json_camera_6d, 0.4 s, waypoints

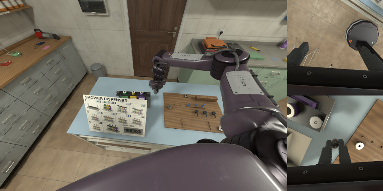R 97 -30 744, 0 62 79, 89 -37 29, 13. L -542 151 256, 0 62 79, 95 -24 18, 110. Base. Head -17 52. Camera 752, 0 -61 -79
{"right": {"position": [0.097, -0.030, 0.744], "rotation": [-0.465, -0.697, 0.545, 0.885, -0.367, 0.286], "gripper": 0.013}, "left": {"position": [-0.542, 0.151, 0.256], "rotation": [-0.299, -0.752, 0.588, 0.954, -0.235, 0.184], "gripper": 0.110}, "base": [0.000, 0.000, 0.000], "head": [-0.304, 0.906]}

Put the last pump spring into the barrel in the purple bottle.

{"right": {"position": [0.001, -0.050, 0.749], "rotation": [-0.466, -0.699, 0.542, 0.885, -0.368, 0.286], "gripper": 0.000}, "left": {"position": [-0.543, 0.151, 0.255], "rotation": [-0.299, -0.752, 0.587, 0.954, -0.236, 0.183], "gripper": 0.110}, "base": [0.000, 0.000, 0.000], "head": [-0.301, 0.906]}
